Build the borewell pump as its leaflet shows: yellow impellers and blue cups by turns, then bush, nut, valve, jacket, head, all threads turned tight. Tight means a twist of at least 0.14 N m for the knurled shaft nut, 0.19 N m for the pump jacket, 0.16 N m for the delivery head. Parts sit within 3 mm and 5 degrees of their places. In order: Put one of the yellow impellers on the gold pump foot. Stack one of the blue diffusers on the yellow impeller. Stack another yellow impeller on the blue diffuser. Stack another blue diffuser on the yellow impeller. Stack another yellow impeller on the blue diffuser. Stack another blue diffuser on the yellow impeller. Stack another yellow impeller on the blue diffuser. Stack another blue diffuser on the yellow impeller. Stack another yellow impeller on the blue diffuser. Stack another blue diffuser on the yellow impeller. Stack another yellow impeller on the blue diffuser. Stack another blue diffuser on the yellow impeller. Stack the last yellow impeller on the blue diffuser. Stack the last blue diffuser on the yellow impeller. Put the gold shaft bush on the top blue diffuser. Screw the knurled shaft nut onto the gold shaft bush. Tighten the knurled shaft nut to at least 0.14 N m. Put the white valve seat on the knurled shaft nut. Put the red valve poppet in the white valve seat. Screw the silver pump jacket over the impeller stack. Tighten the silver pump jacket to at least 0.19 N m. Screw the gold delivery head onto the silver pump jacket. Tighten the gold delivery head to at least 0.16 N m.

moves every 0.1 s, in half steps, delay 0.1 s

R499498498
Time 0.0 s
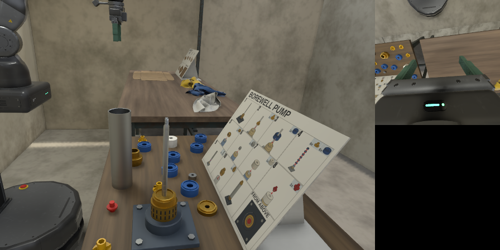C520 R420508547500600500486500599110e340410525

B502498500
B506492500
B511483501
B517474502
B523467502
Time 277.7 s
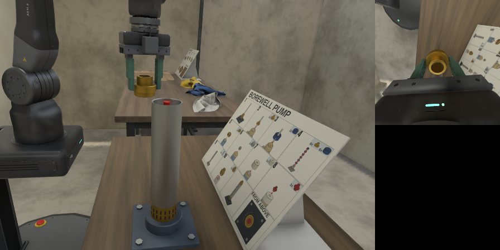C520 R477531398499600501586500551058e401436437

R530456427499464498500
R535460422500466500500
R537466419500466500500
R536474414499466498500
R535484415497468499500
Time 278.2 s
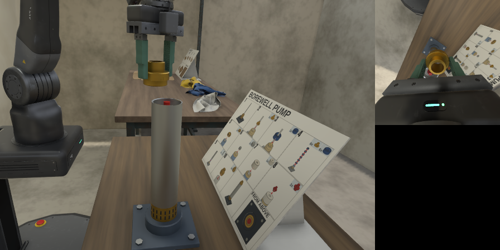C520 R486521377500600501564499577058e411439429

R531494425498472501500
R523508446500480500500
R511524472499490498500
R502524492499496498500
hold
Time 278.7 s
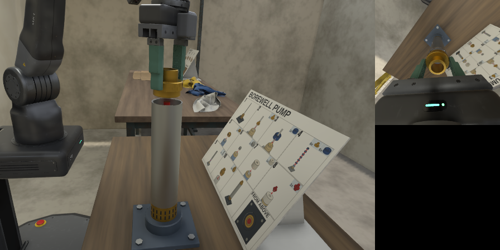C520 R493524362500600500549500587058e422445419

hold
hold
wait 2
R496496505
hold
hold
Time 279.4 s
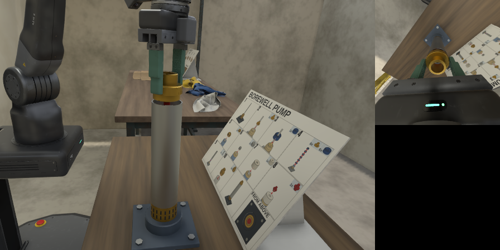C520 R493525362500600500549500587058e423446419

hold
R498498501
R500500500
R498502501
R498502501
R497506502
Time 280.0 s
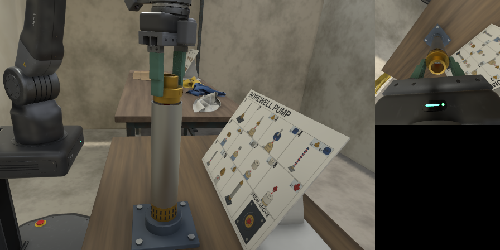C520 R493526362500600500549500587058e423446419

R497510502
R497506502
R497500502
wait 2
R497500502500546500500
R497500502500592500500
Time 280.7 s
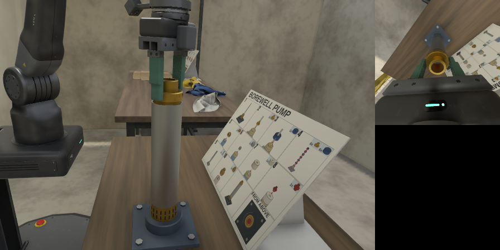C520 R493527362500600500549500587058e423446419

R497500502500610500500
R497500502500610500500
R497498502500610500500
R498498504500610500500
R498498504500612500500
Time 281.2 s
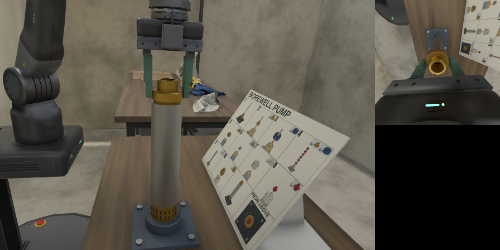C520 R493528362500600500599500511058e423446419

R498498504500612500500
R498498504500610500500
R498498504500610500500
R499498503500612500500
R499498503500612500500
